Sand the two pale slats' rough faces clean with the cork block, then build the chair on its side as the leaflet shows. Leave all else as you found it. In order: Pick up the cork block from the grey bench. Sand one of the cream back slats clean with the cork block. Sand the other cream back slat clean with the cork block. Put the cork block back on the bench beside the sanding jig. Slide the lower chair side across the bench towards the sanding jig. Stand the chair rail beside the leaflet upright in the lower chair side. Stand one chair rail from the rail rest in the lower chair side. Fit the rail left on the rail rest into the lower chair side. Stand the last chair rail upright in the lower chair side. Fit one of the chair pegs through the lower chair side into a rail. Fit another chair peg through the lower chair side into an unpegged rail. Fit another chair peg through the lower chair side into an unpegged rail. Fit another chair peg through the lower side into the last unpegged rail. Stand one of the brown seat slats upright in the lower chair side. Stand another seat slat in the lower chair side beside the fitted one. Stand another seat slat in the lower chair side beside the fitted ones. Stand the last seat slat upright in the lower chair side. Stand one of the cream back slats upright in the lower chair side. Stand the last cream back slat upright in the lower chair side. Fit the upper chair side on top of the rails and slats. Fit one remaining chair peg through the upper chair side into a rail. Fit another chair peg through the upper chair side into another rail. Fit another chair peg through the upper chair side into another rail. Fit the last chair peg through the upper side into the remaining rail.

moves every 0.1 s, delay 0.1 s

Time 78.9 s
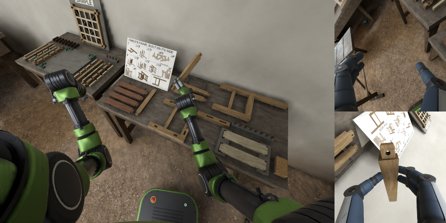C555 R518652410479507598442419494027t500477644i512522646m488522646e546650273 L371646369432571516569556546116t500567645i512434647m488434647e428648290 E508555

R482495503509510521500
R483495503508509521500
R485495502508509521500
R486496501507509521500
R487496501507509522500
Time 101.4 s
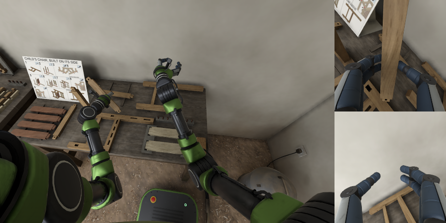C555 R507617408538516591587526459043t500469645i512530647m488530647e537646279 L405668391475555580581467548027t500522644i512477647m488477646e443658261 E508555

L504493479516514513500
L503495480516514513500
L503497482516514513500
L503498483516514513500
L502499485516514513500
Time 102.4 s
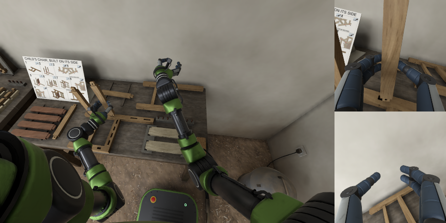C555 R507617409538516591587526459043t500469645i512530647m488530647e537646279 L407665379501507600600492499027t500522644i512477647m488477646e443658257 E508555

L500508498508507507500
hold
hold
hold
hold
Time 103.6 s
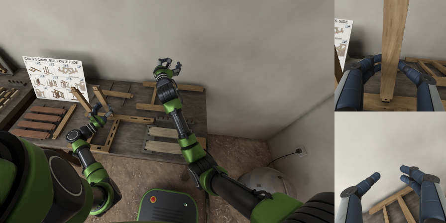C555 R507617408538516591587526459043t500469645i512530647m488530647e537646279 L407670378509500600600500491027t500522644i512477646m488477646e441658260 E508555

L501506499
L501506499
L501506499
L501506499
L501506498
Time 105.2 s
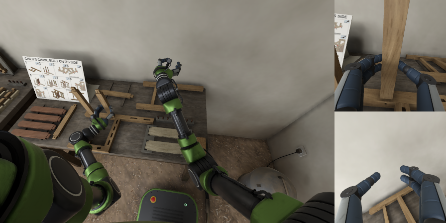C555 R507617409538516591587526459043t500469645i512530647m488530647e537646279 L407675378509500600600500491027t500522644i512478646m488478646e440658261 E508555

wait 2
Lt500483494i500516494m500516494
Lt500497499i500503499m500503499
Lt500501500i500499500m500499500
Lt500502500i500498500m500498500
Lt500503500i500497500m500497500
Lt500505500i500495500m500495500
Lt500505501
hold
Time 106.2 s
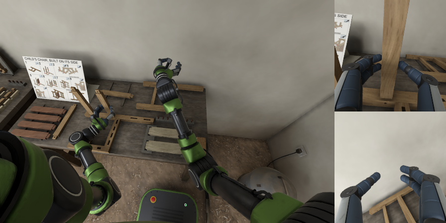C555 R507617409538516591587526459043t500469645i512530647m488530647e537646279 L407675378509500600600500491038t500528645i512472646m488472647e440658260 E508555

hold
Lt500501500
Lt500501500
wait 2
L498499484
L492499470
L474499464
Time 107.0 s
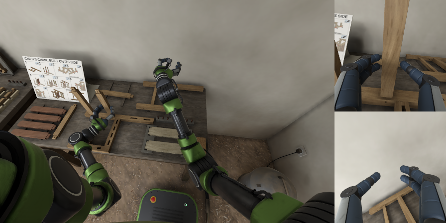C555 R507617408538516591587526459043t500469645i512530647m488530647e537646279 L406676374509500600600500491043t500531645i512470647m488470647e442658258 E508555

L454498469
L439498476
L436499481
L454499488
L476499493
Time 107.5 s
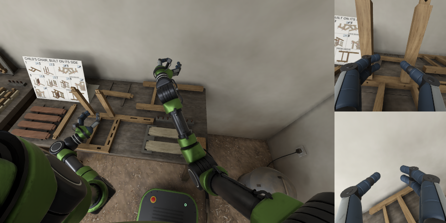C555 R507617409538516591587526459043t500469645i512530647m488530647e537646279 L385675364510499600600499490043t500531645i512470647m488470647e432657262 E508555

hold
hold
hold
hold
B499504504
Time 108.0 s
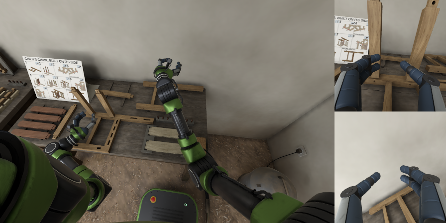C555 R507617409538516591587526459043t500469645i512530647m488530647e537646279 L383675363509500600600500491043t500531645i512470647m488470647e430656263 E508555

B495515515
B490529529
B486540540
B484544545
L496501499500500500500 B485542543
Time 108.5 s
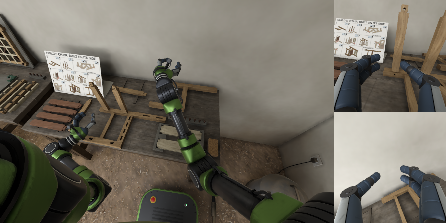C555 R506617408538516591587526459043t500469645i512530647m488530647e536646278 L382675363509500600600500491043t500531645i512470647m488470647e430656263 E508555

B488533534
B494518519
hold
hold
hold
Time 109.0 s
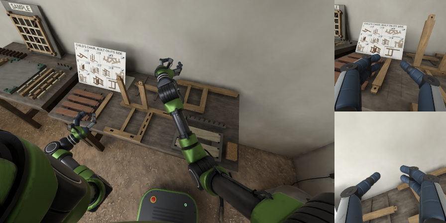C555 R508617409539516591587526458043t500469645i512530647m488530647e537646279 L384675364509500600600500491043t500531645i512470647m488470647e432657263 E508555

hold
hold
hold
hold
hold
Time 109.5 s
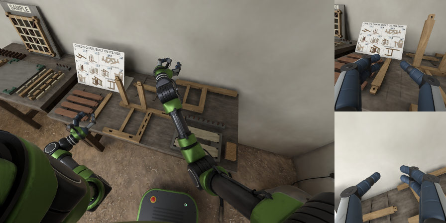C555 R507617409538516591587526459043t500469645i512530647m488530647e538646279 L383676364509500600600500491043t500531645i512470647m488470647e431656263 E508555

hold
hold
hold
hold
B501500500
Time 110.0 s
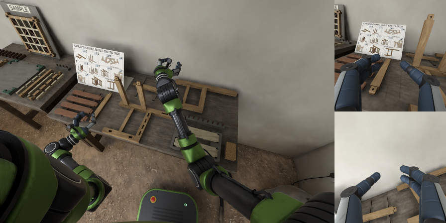C555 R507617409538516591587526459043t500469645i512530647m488530647e537646279 L383675364509500600600500491043t500531645i512470647m488470647e431656263 E508555

B506501502
B515502506
B526503510
B536504514
B544505517
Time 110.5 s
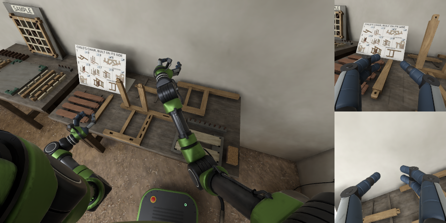C555 R507616409538516591587526459043t500469645i512530647m488530647e537646281 L383675365509500600600500491043t500531645i512470647m488470647e430656265 E508555

B551506519
B555507521
B557508522
R501499498 B557508522
B556507522
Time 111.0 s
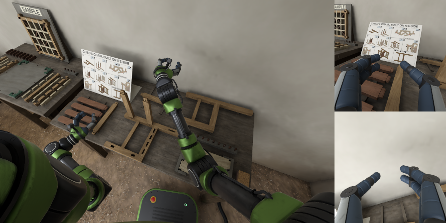C555 R507617409538516591587526459043t500469645i512530647m488530647e536646279 L383675364509500600600500491043t500531645i512470647m488470647e430656263 E508555

B553506520
B547506518
B539505515
B531504512
B521502508
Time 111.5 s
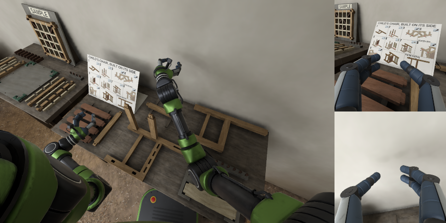C556 R507617408538516591587526459043t500469645i512530647m488530647e537646276 L383676363509500600600500491043t500531645i512470647m488470647e431656260 E508555

B510501504
hold
hold
hold
hold
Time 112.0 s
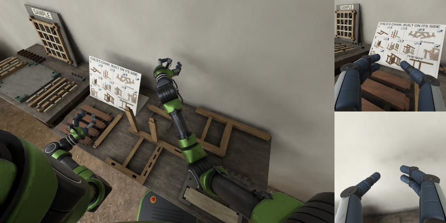C555 R507616408538516591587526459043t500469645i512530647m488530647e537646280 L383675364509500600600500491043t500531645i512470647m488470647e431656264 E508555

hold
hold
hold
hold
hold
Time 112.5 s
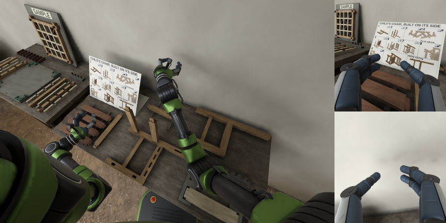C555 R507617408538516591587526459043t500469645i512530647m488530647e537646279 L383675363509500600600500491043t500531645i512470647m488470647e431656263 E508555

hold
hold
hold
R500503498500501492500t500498500i500501500m500501500
R500507497500501484500
R499510496500502478500t500499500
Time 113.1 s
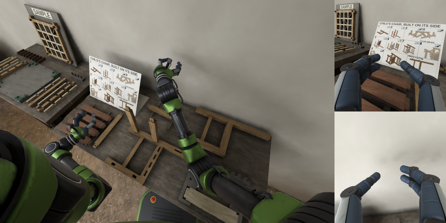C555 R507617408539514591588522458044t500469645i512530647m488530647e537646279 L383675364509500600600500491043t500531645i512470647m488470647e431656263 E508555

R500509497501502476500
R500507498501501476500
R500506499500501476500
R500504500500501476500
R499503501500500476500
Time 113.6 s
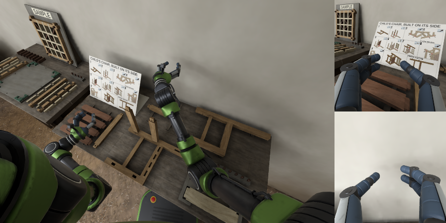C555 R507621408544499590590491456045t500468645i512530647m488531647e536647277 L383675364509500600600500491043t500531645i512470647m488470647e431656263 E508555

R499502502500500476500
R498502502499499476500
R498503501499499476500
R497505500499499476500
R497506499499499476500
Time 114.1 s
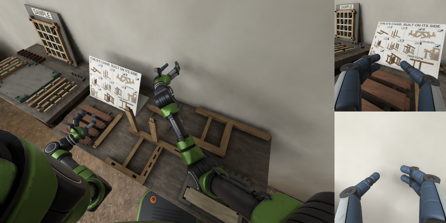C555 R505622409539483590580457457045t500468645i512530647m488531647e536647277 L383675364509500600600500491043t500531645i512470647m488470647e431656263 E508555

R496507499499498476500
R495507499499498476500
R495507500499497476500
R495507500499497477500
R494508500499497477500
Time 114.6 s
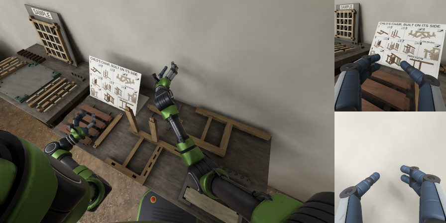C555 R503625410529473592563433460045t500468645i512530647m488531647e537647276 L383675364509500600600500491043t500531645i512470647m488470647e431656263 E508555

R494508499498496477500
R494509499498496476500
R494509499498496476500
R493510499498496476500
R493510499498495477500
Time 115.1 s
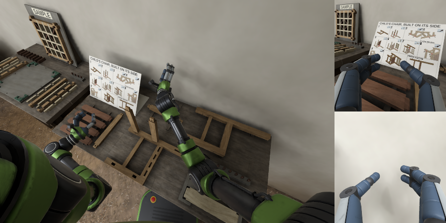C555 R499629410512467594535413465045t500468645i512530647m488531647e538648276 L383675364509500600600500491043t500531645i512470647m488470647e431656263 E508555

R493511499498495477500
R493511499497494477500
R493512499497494477500
R493512499497494477500
R493513498497493477500
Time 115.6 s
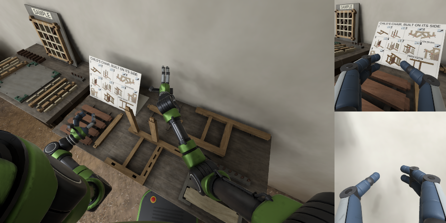C555 R496634410495469595509405470045t500468645i512530647m488531647e539648275 L383675364509500600600500491043t500531645i512470647m488470647e431656263 E508555

R493513498497493477500
R493514497496493477500
R494514497496493477500
R494515497496492478500
R494515497496492478500
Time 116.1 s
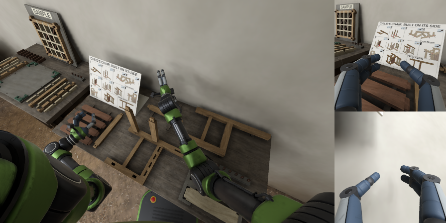C555 R492640409476479595480406474045t500468645i512530647m488531647e539649275 L383675364509500600600500491043t500531645i512470647m488470647e431656263 E508555

R494515497496492478500
R494515497496492478500
R495516497496491478500
R495517496495491478500
R496517496495491478500
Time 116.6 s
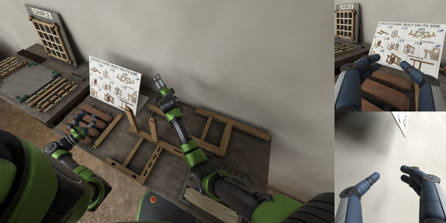C555 R489648409460495591453415475045t500468645i512530647m488531647e540648276 L383675364509500600600500491043t500531645i512470647m488470647e431656263 E508555

R496516495495490479500
R496516495495490479500
R497517494494490479500
R497517494494490479500
R498517494494489479500
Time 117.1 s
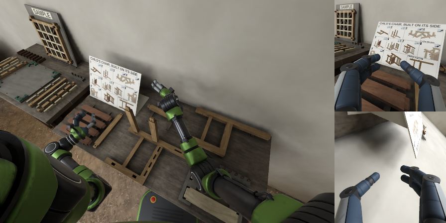C555 R486657406448519583431433472045t500468645i512530647m488531647e539647277 L383675364509500600600500491043t500531645i512470647m488470647e431656263 E508555

R498517494494489479500
R499518493493489479500
R499518492493489480500
R500517492493489480500
R500517492493488480500
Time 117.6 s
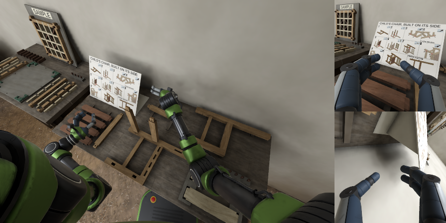C555 R485665404445543571419454465045t500468645i512530647m488531647e538646280 L383675364509500600600500491043t500531645i512470647m488470647e431656263 E508555

R501517492493488480500
R502518492493488481500
R502517492492488481500
R502516491492488481500
R503515491492487481500
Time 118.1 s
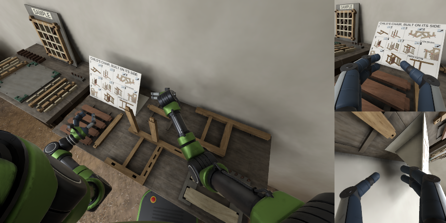C555 R486673401448563557415471455045t500468645i512530647m488531647e536643283 L383675364509500600600500491043t500531645i512470647m488470647e431656263 E508555

R504516490492487481500
R505515490491487481500
R505515490491487482500
R507513489491487482500
R509513488491487482500
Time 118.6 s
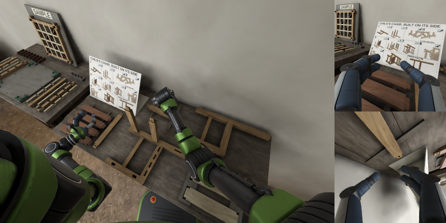C555 R487680396459582539420488441045t500468645i512530647m488531647e533640287 L383675364509500600600500491043t500531645i512470647m488470647e431656263 E508555

R511513486490486482500
R511512486490486483500
R510511487490486483500
R509511489490486483500
R507510490490486483500
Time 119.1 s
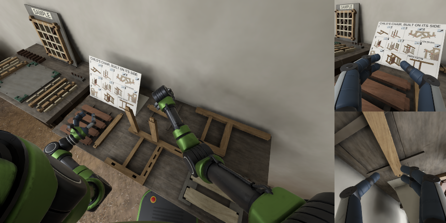C555 R492686391476595520432498427045t500468645i512530647m488531647e531637290 L383675364509500600600500491043t500531645i512470647m488470647e431656263 E508555

R505510492490486484500
R503511492489486484500
R502510494490487485500
R501507496492490489500
R500503497
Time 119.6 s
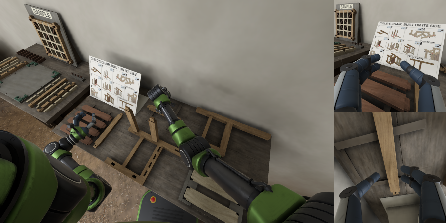C555 R494691388497600502448500415045t500468645i512530647m488531647e526631295 L383675363509500600600500491043t500531645i512470647m488470647e431656263 E508555

hold
R501499498
hold
hold
R501507499
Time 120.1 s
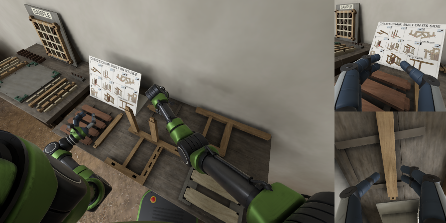C555 R494692387500600500450500413045t500468645i512530647m488531647e526630296 L383675363509500600600500491043t500531645i512470647m488470647e431656263 E508555

R501515499501500501500
R501521499
R501522498t500504500i500496500m500496500
R501519498i500495500m500495500
R501515498t500505500i500495500m500495500
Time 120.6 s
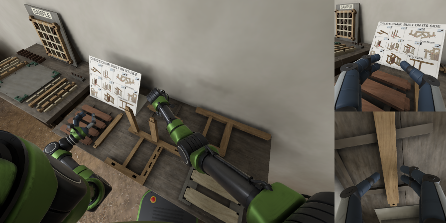C555 R494700387500600500450500413040t500471645i512528647m488528646e526630296 L383675363509500600600500491043t500531645i512470647m488470647e431656263 E508555

R501509499t500505500i500495500m500495500
Rt500504500i500495500m500495500
Rt500504500i500495500m500495500
Rt500501500i500499500m500499500
Rt500512496i500491497m500492497
Rt500523491i500482494m500483494
Rt500530485i500475490m500476490
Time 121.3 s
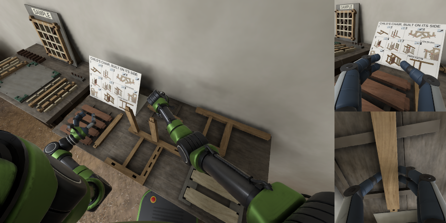C555 R494702387500600500450500413029t500476645i512523647m488523646e526629297 L383675363509500600600500491043t500531645i512470647m488470647e431656263 E508555

Rt500529486m500477491
Ri500475490m500476491
R500498498
R500495498
R500491499
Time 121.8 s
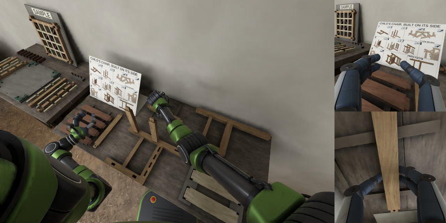C555 R494702387500600500450500413027t500478644i512523646m488523646e526630296 L383675363509500600600500491043t500531645i512470647m488470647e431656263 E508555

R501484499
R501480499
R501483499
hold
hold
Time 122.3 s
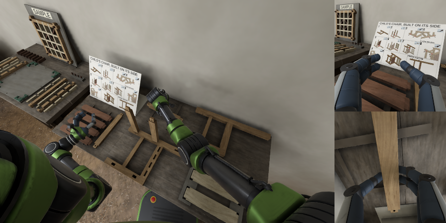C555 R494696387499600500450500413027t500478644i512523646m488523646e526631296 L383675363509500600600500491043t500531645i512470647m488470647e431656263 E508555

hold
hold
R503479502499497496500
R505459506499493491500
R503441508499488487500
R499437506499486484500
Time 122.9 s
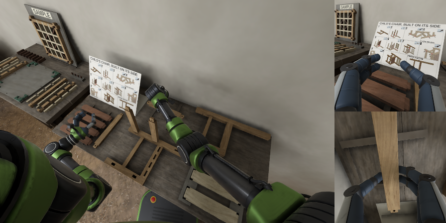C555 R495683389510600500459504409027t500478644i512523646m488523646e525628297 L383675363509500600600500491043t500531645i512470647m488470647e431656263 E508555

R493437502500485482500
R488438499501485482500
R484440496502485482500
R482440496502485482500
R480441496503485482500
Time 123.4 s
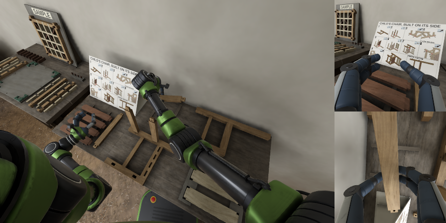C555 R490660389532594506480513403027t500478644i512523646m488523646e517623298 L383675363509500600600500491043t500531645i512470647m488470647e431656263 E508555

R479441497504485482500t500527488i500474489m500475490
R477443501506485483500
R475444505508484485500
R472448512510484486500
R471451518512484488500
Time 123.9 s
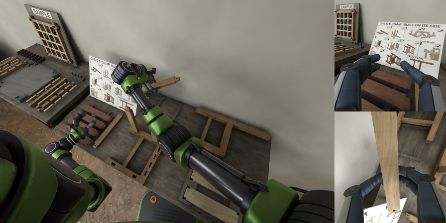C555 R480636391551583523506524403027t500478644i512522646m488522646e507616297 L383675363509500600600500491043t500531645i512470647m488470647e431656263 E508555

R470455524514484489500
R472460526514485491500
R480472519510489494500
R490485509506494497500
hold
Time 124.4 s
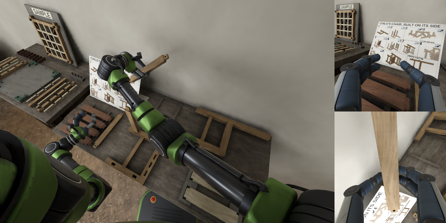C555 R470621401554571546527537411027t500478644i512522646m488522646e502609298 L383675363509500600600500491043t500531645i512470647m488470647e431656263 E508555

hold
hold
B498501500
B492503500
R501499498 B484506500
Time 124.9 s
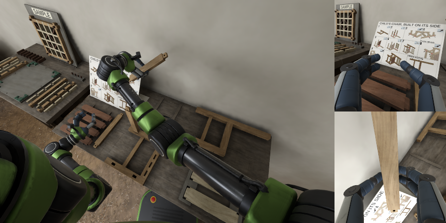C556 R470622401554571546528537411027t500478644i512522646m488522646e501609296 L383676363509500600600500491043t500531645i512470647m488470647e431656262 E508555

B474509500
B466512500
B458515500
B451517500
B445519501
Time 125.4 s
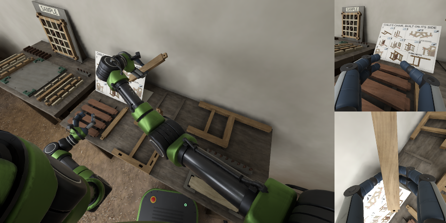C555 R469621401554571546528537411027t500478644i512522646m488522646e502609297 L383675363509500600600500491043t500531645i512470647m488470647e431656262 E508555

B441521501
B437523500
B434524500
B433524501
B433524501
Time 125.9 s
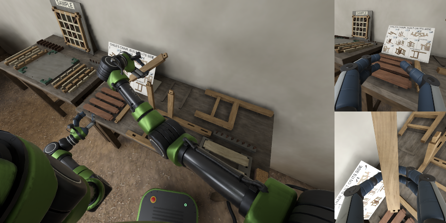C555 R470621401554570546528537411027t500478644i512522646m488522646e502609297 L383675363509500600600500491043t500531645i512470647m488470647e431656263 E508555

B433524500
B436523500
B440521500
B444520500
B449518500
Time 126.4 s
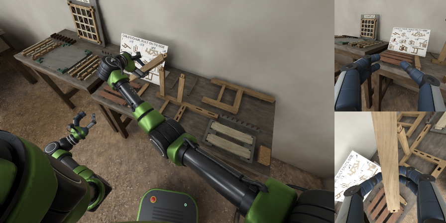C555 R470621402554570546528537411027t500478644i512522646m488522646e502609298 L383675364509500600600500491043t500531645i512470647m488470647e431656263 E508555

B456516501
B464513501
B472510500
B481507500
B490504500
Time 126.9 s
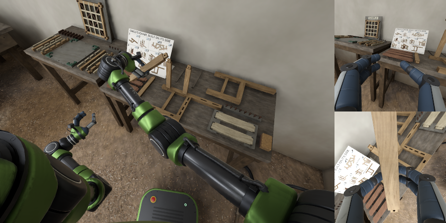C555 R470621402554570547528537412027t500478644i512522646m488522646e503609299 L384675364509500600600500491043t500531645i512470647m488470647e432656264 E508555

Rt500526489
hold
hold
hold
hold
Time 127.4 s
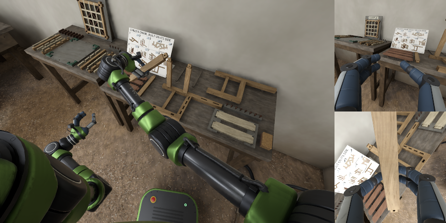C555 R470622401554571546528537411027t500478644i512522646m488522646e502609297 L383676363509500600600500491043t500531645i512470647m488470647e431656262 E508555

hold
hold
hold
hold
hold
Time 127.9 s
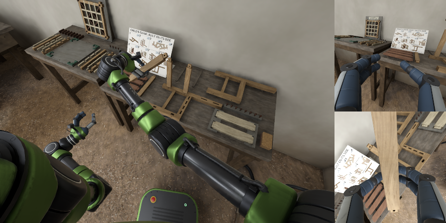C555 R470621401554571546528537411027t500478644i512522646m488522646e502609297 L383675363509500600600500491043t500531645i512470647m488470647e431656263 E508555

hold
hold
R503511497502496494500
R505525496504492487500
R507537495505489482500
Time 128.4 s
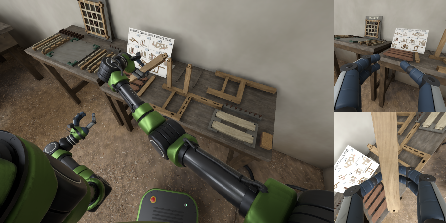C555 R471625401556567550533537413027t500478644i512522646m488522646e503612296 L383675363509500600600500491043t500531645i512470647m488470647e431656263 E508555

R507540494506488481500
R508542494506487480500
R508544494506487480500
R508544494506487480500
R508544494506487481500
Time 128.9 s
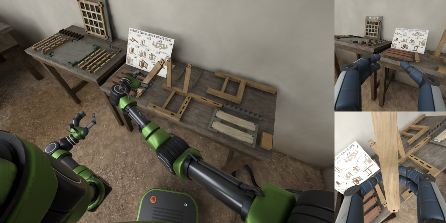C555 R473642400561544565558531424027t500478644i512522646m488522646e509627287 L383675363509500600600500491043t500531645i512470647m488470647e431656263 E508555

R508542494506487481500
R508540494506488481500
R507536495507488480500
R507533495507487480500
R506528496506487480500
